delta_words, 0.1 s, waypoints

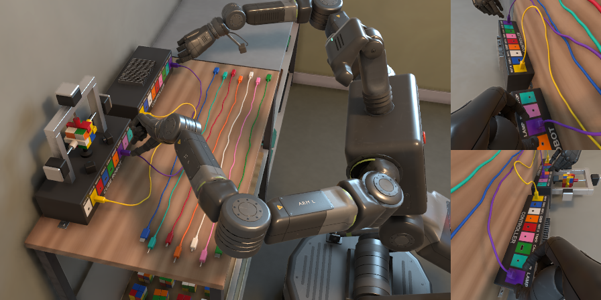R -145 856 1314, -66 65 37, -49 -1 -87, 13, tips 16 28 124, 15 68 125, 7 44 68, -10 41 60, -22 40 55. L -245 856 883, -74 67 -7, 9 1 -100, 17, tips 16 -24 124, 15 -67 125, 6 -44 68, -10 -42 61, -22 -39 55. Base. Camera 930, 0 70 71, 100 0 0

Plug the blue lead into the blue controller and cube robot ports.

R right 14 up 9 near 2 cw 7 close 1t499499500i500499500m499500505r500500501l500500501 L right 9 up 8 near 14 ccw 7 close 4t499497500i500502500m500502502r500502502l500500501 B500500500
